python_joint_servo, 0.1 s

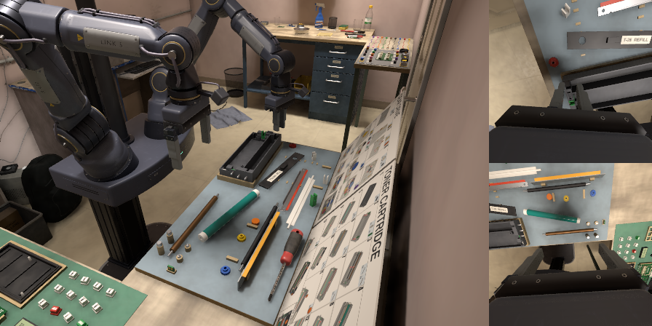R joints 6 15 20 90 -25 81 19, 442 -224 260, 0 0 -100, 0 -100 0, 110. L joints 7 30 10 95 -29 58 -1, 488 242 110, 1 -1 -100, -31 -95 0, 23. Torso joints 517. Base. Camera 818 -738 636, -36 75 -55, 91 42 -2
right.servo_j([0.108, 0.265, 0.351, 1.576, -0.435, 1.418, 0.326])
right.gripper.move(0.110)
left.servo_j([0.130, 0.529, 0.166, 1.658, -0.509, 1.020, -0.015])
left.gripper.move(0.023)
torso.move(0.517)
base.move(0.000, 0.000, 0.000)

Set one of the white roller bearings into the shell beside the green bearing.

left.servo_j([0.128, 0.702, 0.226, 1.384, -0.551, 1.144, -0.328])
